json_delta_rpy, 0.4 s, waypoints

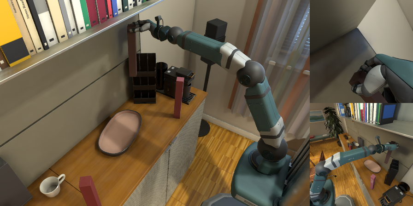R 824 -60 1391, 85 50 -17, 50 -86 0, 33, tips 16 21 124, 21 69 126, 4 69 125. Camera 144 767 1852, 41 -62 -66, -83 -55 0

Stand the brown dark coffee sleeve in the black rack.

{"arm": {"position": {"x": 5.2, "y": -5.4, "z": 1.2}, "rotation": {"roll": -3.7, "pitch": 0.3, "yaw": 0.0}, "grip": 0.20, "thumb": {"thumb_x": 1.4, "thumb_y": 8.9, "thumb_z": -1.6}, "index": {"index_x": -0.3, "index_y": -6.9, "index_z": -1.4}, "middle": {"middle_x": 0.0, "middle_y": -2.4, "middle_z": -0.6}}}
